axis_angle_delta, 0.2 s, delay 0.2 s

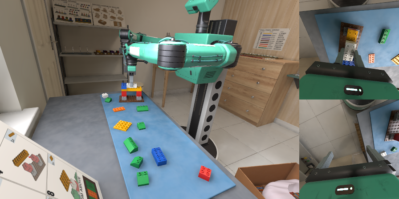R 463 -320 192, 0 -1 -100, 18 98 -1, 110. L 502 -50 115, 0 0 -100, 27 96 0, 30. Base. Camera 777 787 401, -40 -82 -40, -91 42 6

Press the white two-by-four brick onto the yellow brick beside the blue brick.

right position: 0.0 0.0 0.0; rotation: -0.94 0.29 -0.20 0.1
left position: 0.0 0.2 -1.1; rotation: -0.94 0.20 -0.28 0.2; gripper: 1.8
base: 0.0 0.0 0.0
